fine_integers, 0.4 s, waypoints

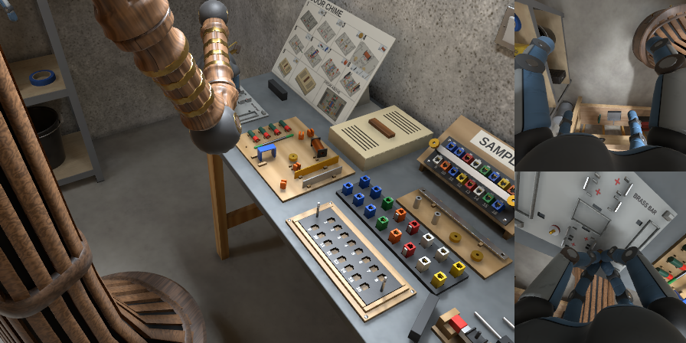R 582 -19 41, -1 0 -100, -66 -75 0, 6, tips 0 -11 176, 14 0 176, 0 15 176, -15 0 176. L 293 655 277, 0 0 -100, 39 -92 0, 195, tips 0 110 179, 110 0 179, 0 -110 179, -110 0 179. Base. Camera -300 -780 788, 61 43 -66, 57 -82 0
58243,-1919,4111,29353,-11131,-89,613,0,-1123,17584,1372,24,17615,50,1451,17637,-1482,25,17647,29253,65455,27672,-30787,-6177,19,19540,0,10977,17882,10985,0,17878,0,-10983,17879,-10982,0,17879,0,0,0

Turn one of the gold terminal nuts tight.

58256,-1904,4112,29342,-11166,-54,1300,0,-1771,17799,1689,1,17720,-43,1721,17735,-1780,-6,17744,29317,65494,27632,-30778,-6175,21,19540,0,10979,17881,10987,0,17877,0,-10987,17877,-10987,0,17877,44,4,2
